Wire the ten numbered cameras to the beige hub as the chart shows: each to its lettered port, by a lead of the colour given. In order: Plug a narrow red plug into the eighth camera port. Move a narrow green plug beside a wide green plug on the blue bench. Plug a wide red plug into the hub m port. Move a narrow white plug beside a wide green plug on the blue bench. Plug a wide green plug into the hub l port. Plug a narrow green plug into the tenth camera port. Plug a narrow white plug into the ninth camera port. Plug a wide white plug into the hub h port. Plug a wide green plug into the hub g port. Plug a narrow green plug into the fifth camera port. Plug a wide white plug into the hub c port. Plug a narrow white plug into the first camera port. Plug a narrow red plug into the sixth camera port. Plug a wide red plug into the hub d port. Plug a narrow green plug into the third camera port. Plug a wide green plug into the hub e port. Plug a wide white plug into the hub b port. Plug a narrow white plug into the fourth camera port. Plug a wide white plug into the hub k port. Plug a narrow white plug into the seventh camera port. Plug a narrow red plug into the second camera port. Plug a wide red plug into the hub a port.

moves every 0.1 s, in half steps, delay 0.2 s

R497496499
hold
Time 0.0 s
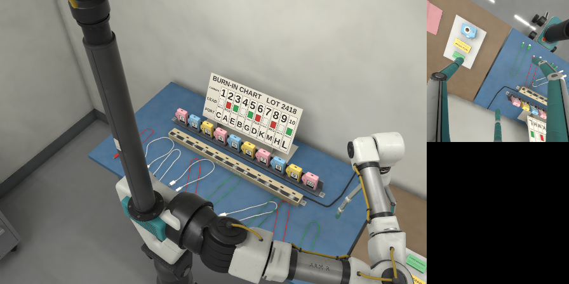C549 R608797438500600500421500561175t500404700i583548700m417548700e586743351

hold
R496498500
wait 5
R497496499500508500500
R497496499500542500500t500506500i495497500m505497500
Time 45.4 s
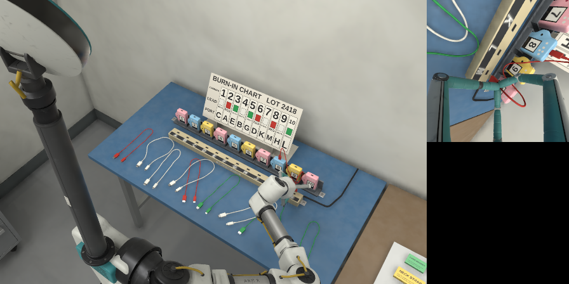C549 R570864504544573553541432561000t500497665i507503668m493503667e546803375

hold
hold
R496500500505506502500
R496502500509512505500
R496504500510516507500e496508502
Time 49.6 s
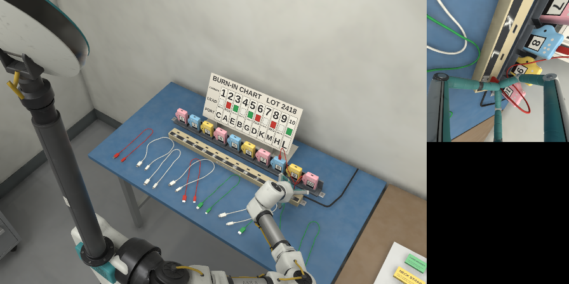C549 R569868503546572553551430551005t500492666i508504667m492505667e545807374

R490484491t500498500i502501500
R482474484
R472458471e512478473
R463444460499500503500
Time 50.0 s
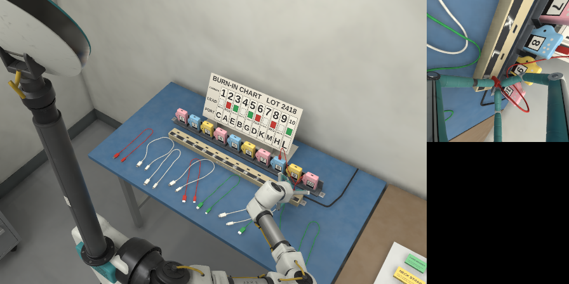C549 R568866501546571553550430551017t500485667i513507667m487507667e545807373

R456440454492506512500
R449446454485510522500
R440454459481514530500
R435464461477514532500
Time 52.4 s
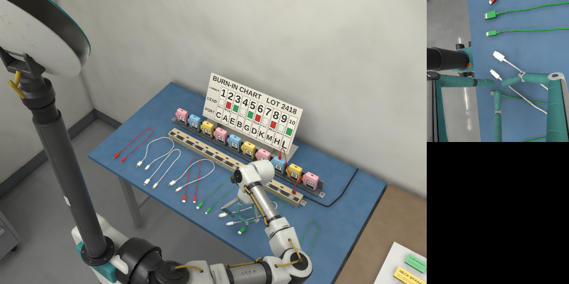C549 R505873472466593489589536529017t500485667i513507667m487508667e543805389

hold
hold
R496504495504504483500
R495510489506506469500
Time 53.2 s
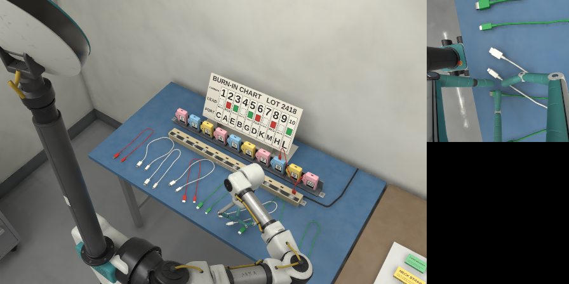C549 R506876470490599496596511525017t500485667i513507667m487508667e543806386

R494518492511510456500
R495520493511510460500
R496520495508506473500
R495520498
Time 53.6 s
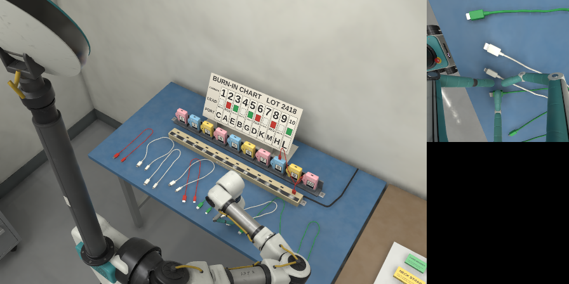C549 R507880469513599502597487519017t500485667i513507667m487508667e542809388

R495514504
R495506513
R493500525
R491498534
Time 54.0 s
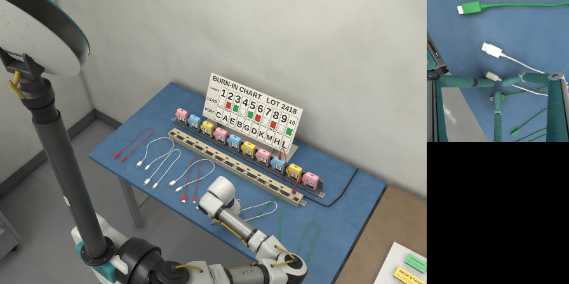C549 R507883470519598503597481518017t500485667i513507667m487508667e540811389

R491498539e491496534
R491496534
R494490520
R496484506
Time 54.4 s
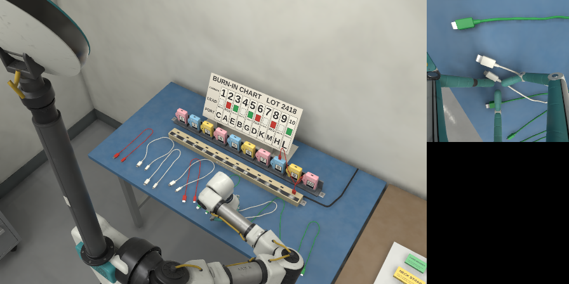C549 R506883476519598503597481518017t500485667i513507667m487508667e539811395

R499484498
R499490498
hold
hold
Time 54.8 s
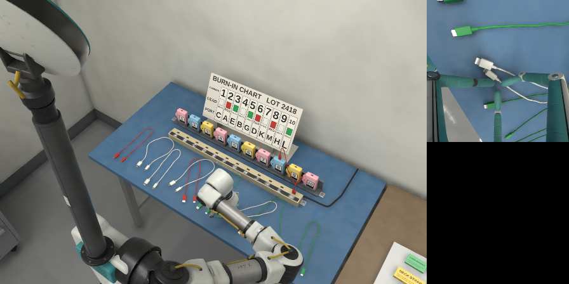C549 R506881477519598503597481518017t500485667i513507667m487508667e539810396

R501492502497500514500
R502484504493500529500
R504478505492500541500
R504478505492500543500
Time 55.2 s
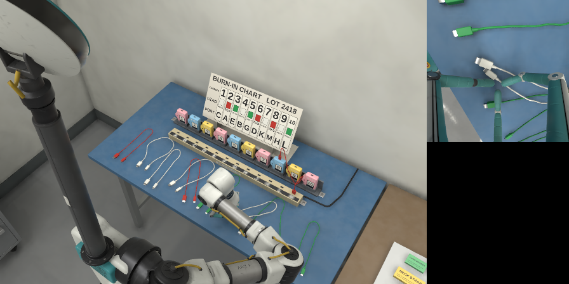C549 R506879477508600501598492518017t500485667i513507667m487508667e540809395

R502478505492500543500
R504478505492500543500
R504476505492500543500
R504478505494502540500
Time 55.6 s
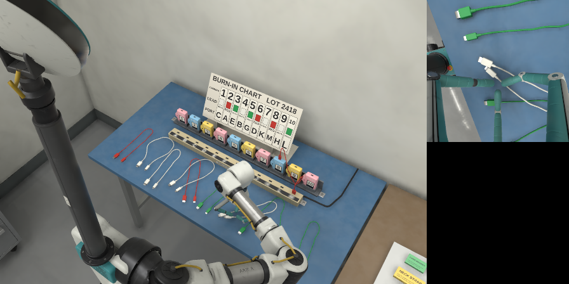C549 R505876478482598496597519518017t500485667i513507667m487508667e541807392

R500482504495500528500
R499490503497500514500
hold
hold
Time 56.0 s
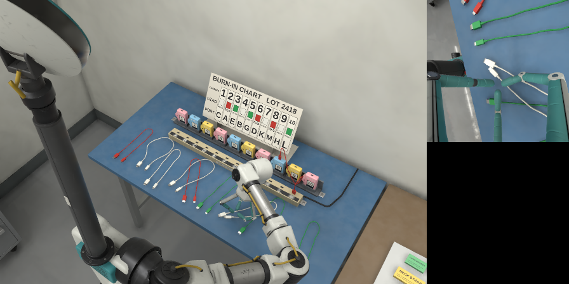C549 R504873478466594493592534517017t500485667i513507667m487508667e541807392

hold
R495502504501504487500
R491506508501508473500
R484508509504512465500
R486510508504512463500
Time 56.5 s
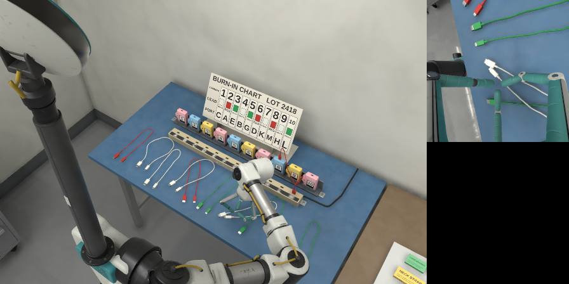C549 R505874479470595494594531516017t500485667i513507667m487508667e541807393

R488512507504512463500e495498518
R491512508504512463500
R490514507504512463500
R492514506504512463500
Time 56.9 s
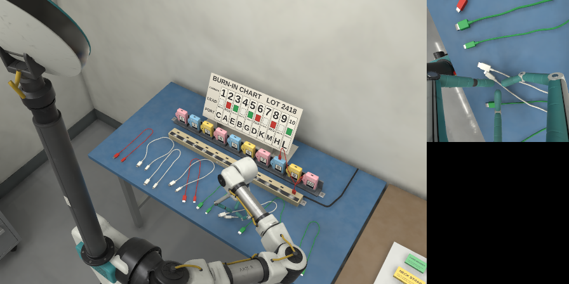C549 R504877481494600498599506508017t500485667i513507667m487508667e540807397

R491514504504512465500
R493516503504510470500
R494518501502506479500
R496518500
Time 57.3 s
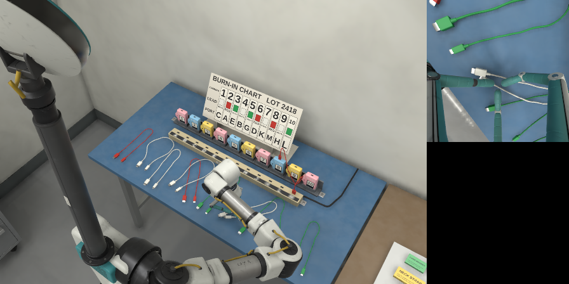C549 R504879482513599500599487502017t500485667i513507667m487508667e537809402

R498510495
R498504486
R497500477
R496498471
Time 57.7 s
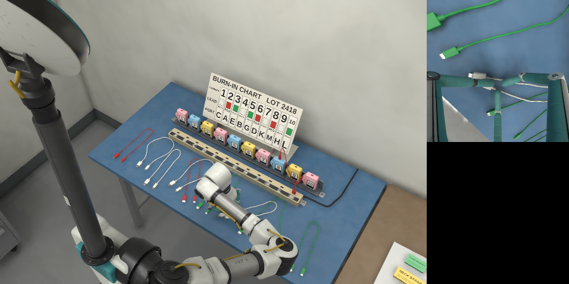C549 R505882481519598500598481500017t500485667i513507667m487508667e536810402

R498498470
R498496475
R498490486
R498484496
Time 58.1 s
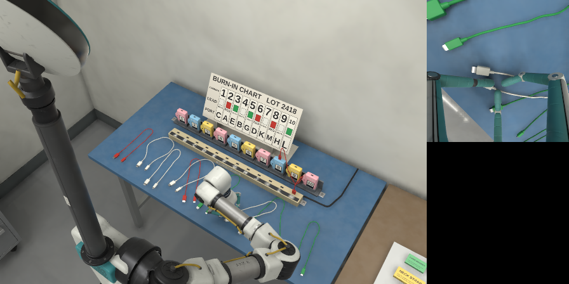C549 R504882477519598500598481500017t500485667i513507667m487508667e538811398

R498486501
hold
hold
hold
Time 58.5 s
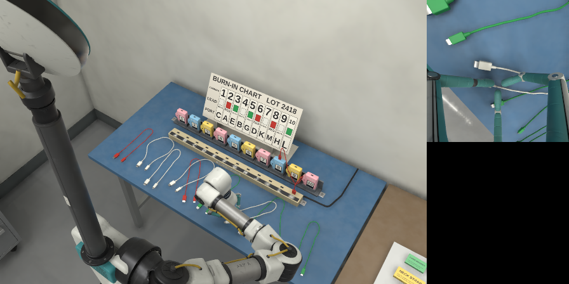C549 R504880476519598500598481500017t500485667i513507667m487508667e538810398

R501492497500500515500
R504486494500500530500
R507480490501500541500e525482448
R504478489501500543500
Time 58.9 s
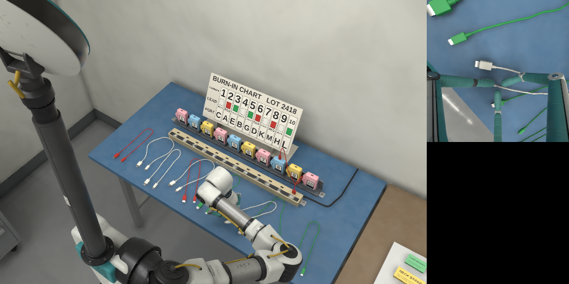C549 R504879475508600500600492500017t500485667i513507667m487508667e539810395

R503478492501500543500
R503480492500500546500
R506480493500500544500
R505478491501500541500
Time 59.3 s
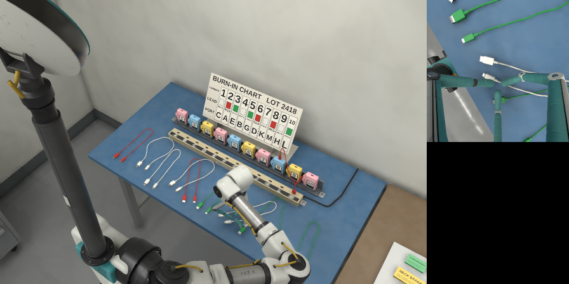C549 R504876474485599500599515500017t500485667i513507667m487508667e543807386

R502484495501500528500
hold
R497496499
hold
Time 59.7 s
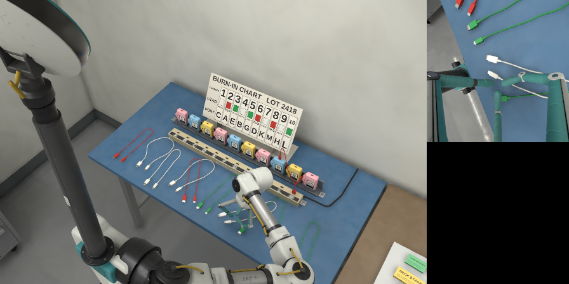C549 R503873473466594501594534500017t500485667i513507667m487508667e544807382

hold
Rt500502502
hold
Rt500493503
Rt500492503
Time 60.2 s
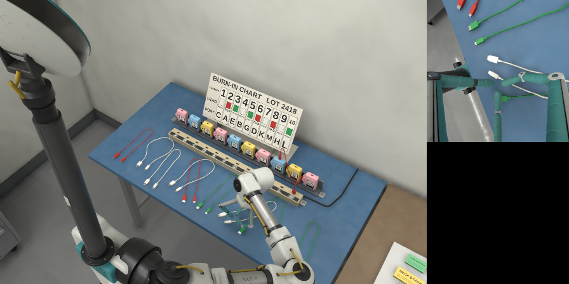C549 R503873473466594501594534500016t500487669i513507667m487508667e544807382

Rt500492503
Rt500492503
Rt500492503
Rt500492503
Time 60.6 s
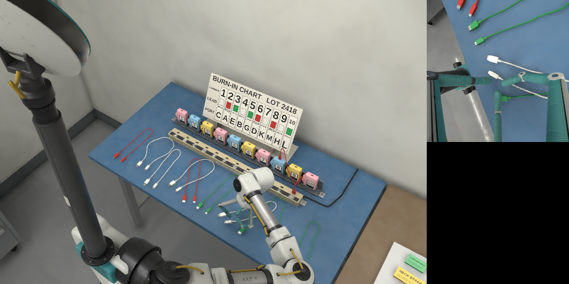C549 R503873473466594501594534500023t500476673i513507667m487508667e544807382

Rt500492502
Rt500493502
Rt500494502
Rt500496502
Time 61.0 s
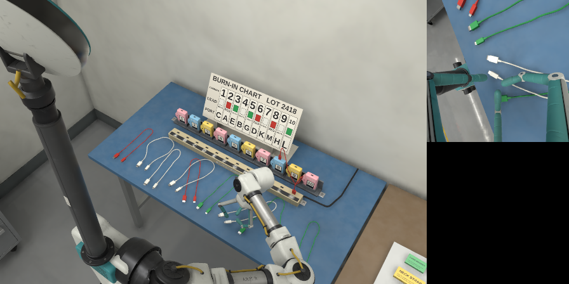C549 R503873473466594501594534500030t500465676i513507667m487508667e544807382

Rt500497502
R496502500500498500500t500497502
R483528501498488501500t500497502
R469554503498478501500t500497502
R470556502498480501500t500497502
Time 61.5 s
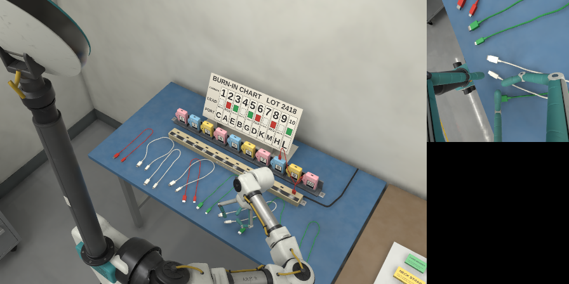C549 R503875473466594500594534502034t500459680i513507667m487508667e544807383

R483538501t500497502
R493516499t500497502
Rt500497502
Rt500496502
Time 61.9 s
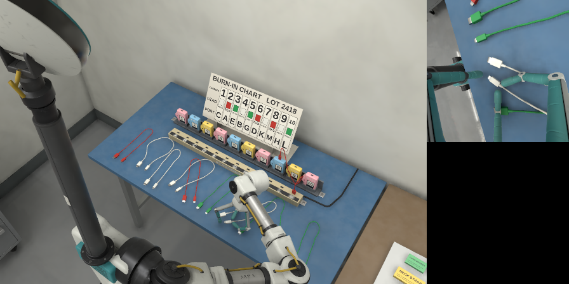C549 R499882473466594496593534510037t500455682i513507667m487507667e541811386

Rt500496502
Rt500496502
R496506500503500501500t500515492i498499500m502500501
R497506499t500518486i496498500m503499501
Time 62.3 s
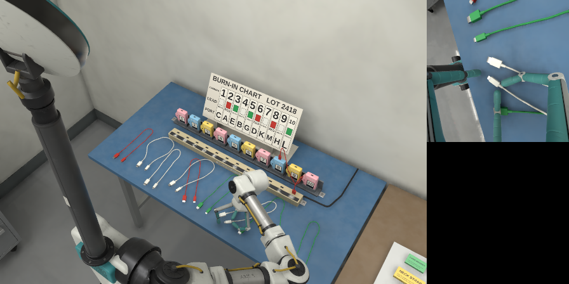C549 R499882473467594495594534510040t500451685i513507667m487506666e541811386

R497504499t500515486
R497504499t500507491i496498500m504500501
R497506499t500505496i496498500m504500501
R498506501t500504498i496498500
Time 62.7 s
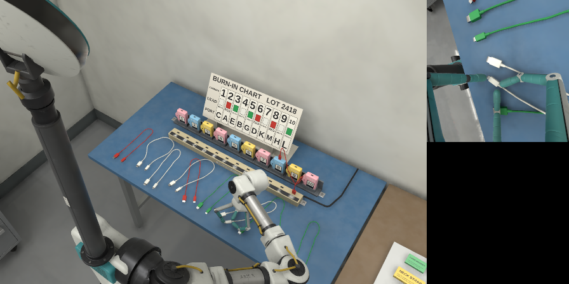C549 R500882473467594495594533510024t500469670i509505667m487505667e541811386

R498506501t500505499i496498500m505500500
R498506501t500505500i496498500
R498506501t500505500i497498500
R498502501t500505500m505501500
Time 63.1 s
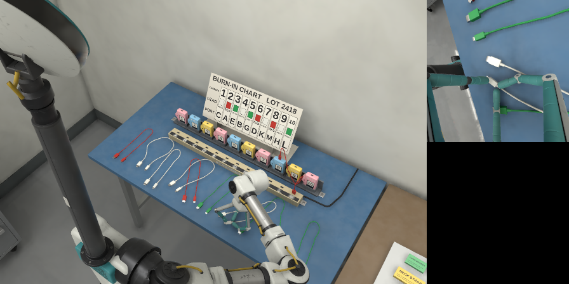C549 R500882473467594495594533510015t500475667i504503667m488503667e541811386

R497496499t500505500i501500500m505501501
R497484499t500505500
R500472500t500505500m504500501
R504456500t500505500m505498500
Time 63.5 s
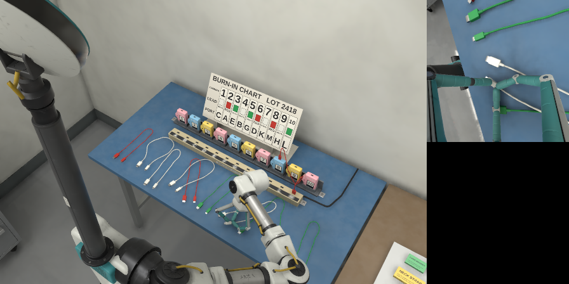C549 R500881473467594495594534510007t500483667i504502668m493503667e542811386

R507448501t500505500
R511446500t500505501
R513450501t500505500e512472501
R509464500t500505500
